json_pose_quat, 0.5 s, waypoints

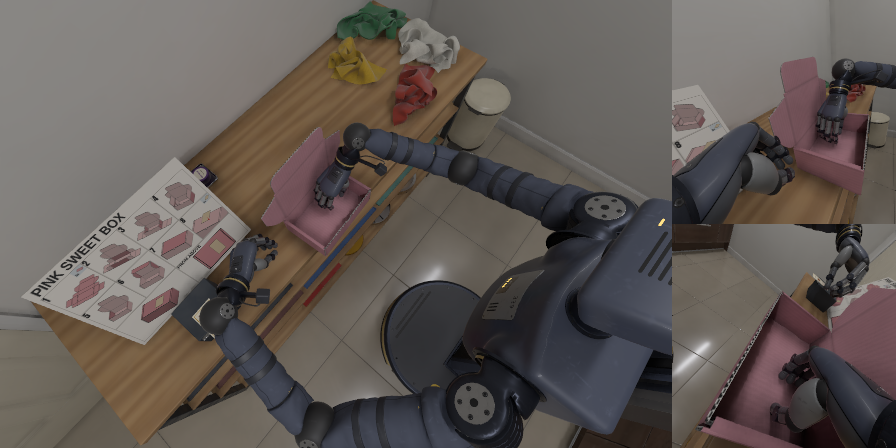R 608 -5 877, 1 0 -100, 4 100 0, 36, tips 14 22 124, 21 72 125, 4 73 125, -12 75 122, -27 77 110. L 604 244 985, -5 -56 -83, -77 55 -32, 3, tips 15 -38 124, 21 -56 125, 4 -56 125, -12 -57 122, -27 -59 109. Base. Camera 310 287 1749, 26 -25 -93, -76 -65 -4
{"right": {"position": [0.608, -0.005, 0.877], "rotation": [0.006, 0.018, 1.000, 0.002], "gripper": 0.036, "thumb": [0.014, 0.022, 0.124], "index": [0.021, 0.072, 0.125], "middle": [0.004, 0.073, 0.125], "ring": [-0.012, 0.075, 0.122], "little": [-0.027, 0.077, 0.110]}, "left": {"position": [0.604, 0.244, 0.985], "rotation": [0.148, 0.404, -0.867, 0.253], "gripper": 0.003, "thumb": [0.015, -0.038, 0.124], "index": [0.021, -0.056, 0.125], "middle": [0.004, -0.056, 0.125], "ring": [-0.012, -0.057, 0.122], "little": [-0.027, -0.059, 0.109]}, "base": [0.000, 0.000, 0.000]}

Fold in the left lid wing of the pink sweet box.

{"right": {"position": [0.607, -0.007, 0.862], "rotation": [0.008, 0.018, 1.000, 0.000], "gripper": 0.037, "thumb": [0.015, 0.021, 0.124], "index": [0.021, 0.073, 0.126], "middle": [0.004, 0.074, 0.125]}, "left": {"position": [0.624, 0.251, 0.990], "rotation": [0.198, 0.518, -0.759, 0.341], "middle": [0.004, -0.056, 0.126], "little": [-0.028, -0.060, 0.109]}}
